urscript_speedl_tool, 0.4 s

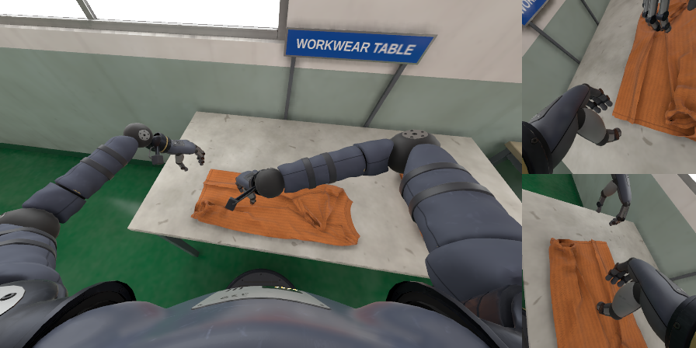R -49 554 295, 1 100 -2, -58 2 81, 47, tips 15 16 124, 21 78 126, 4 77 125, -13 78 122, -28 80 109. L -276 561 436, -1 100 -2, -84 -2 -54, 47, tips 15 -15 124, 21 -78 125, 4 -78 126, -12 -78 122, -28 -80 109. Base. Head 0 55. Camera 718, 0 82 57, 100 0 0

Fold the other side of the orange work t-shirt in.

speedl(in_tool([0.118, 0.123, 0.011, -0.01, 0.00, -0.58]), a=5) # right
rq_move(130) # right
set_thumb([0.000, 0.000, 0.000]) # right
set_index([0.000, 0.000, 0.000]) # right
set_middle([0.000, 0.000, 0.000]) # right
set_ring([0.000, 0.000, 0.000]) # right
set_little([0.000, 0.000, 0.000]) # right
speedl(in_tool([-0.025, -0.047, -0.002, 0.03, -0.01, 0.57]), a=5) # left
rq_move(129) # left
set_thumb([0.000, 0.000, 0.000]) # left
set_index([0.000, 0.000, 0.000]) # left
set_middle([0.000, 0.000, 0.000]) # left
set_ring([0.000, 0.000, 0.000]) # left
set_little([0.000, 0.000, 0.000]) # left
set_base([0.000, 0.000, 0.000])
set_head([0.00, 0.00])
